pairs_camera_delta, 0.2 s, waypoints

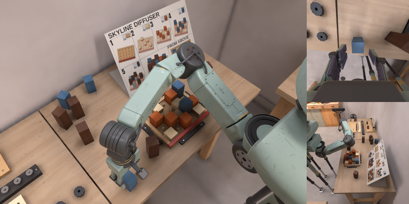R -84 230 785, 0 58 81, 65 -62 44, 63. Base. Camera 1749, 0 -59 -81

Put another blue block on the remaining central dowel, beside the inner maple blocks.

position x=+0 y=+2 z=+2 rotation rx=-0.1 ry=-0.1 rz=+0.0 | base forward=+0 left=+0 turn_left=+0.0
